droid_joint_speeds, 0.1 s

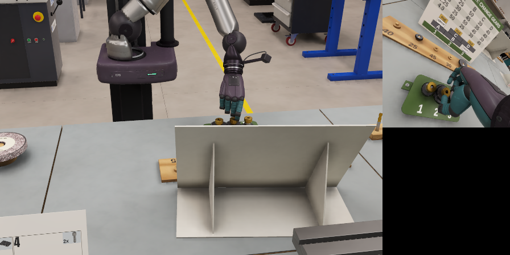R joints -93 47 -47 107 -4 23 74, 401 348 63, 0 0 -100, 99 -16 0, 19, tips 17 23 106, 17 71 107, 6 43 74, -10 40 66, -21 39 59. Torso joints 715. Base. Camera 1657 86 699, -88 8 -47, 9 100 0

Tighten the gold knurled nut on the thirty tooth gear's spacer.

[0.29, -0.23, 0.29, 0.11, -0.21, -0.42, -0.49, 0.80, 0.000, 0.000, 0.000, 0.000, 0.000, 0.000, 0.000, 0.000, 0.000, 0.000, 0.000, 0.000, 0.000, 0.000, 0.000, 0.000, 0.000, 0.000, 0.00]
